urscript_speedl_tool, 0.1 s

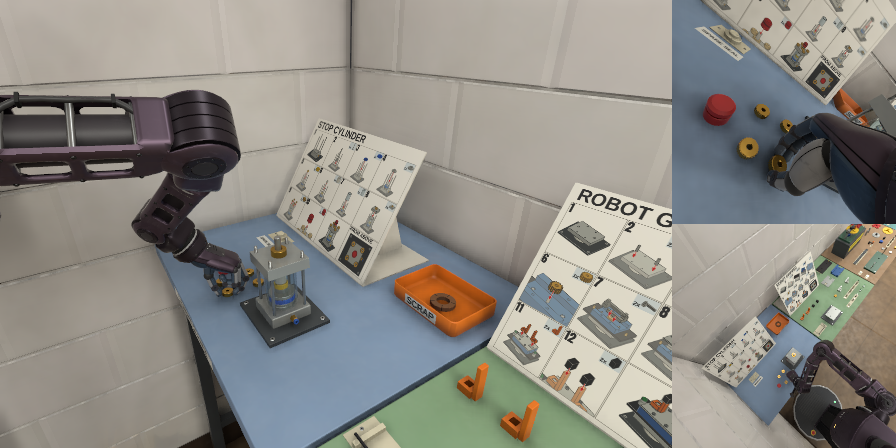R -222 463 658, 0 100 1, 93 0 36, 18, tips 13 24 104, 20 55 105, 5 54 105, -8 33 55, -18 33 50. Base. Camera 1328, 0 44 90, 100 1 0

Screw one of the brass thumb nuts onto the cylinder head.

speedl(in_tool([0.000, 0.000, 0.000, 0.00, 0.00, 0.00]), a=5)
rq_move(199)
set_thumb([0.000, -0.018, 0.000])
set_index([0.000, 0.000, 0.000])
set_middle([0.000, 0.019, 0.002])
set_ring([0.000, 0.000, 0.000])
set_little([0.000, 0.000, 0.000])
set_base([0.000, 0.000, 0.00])
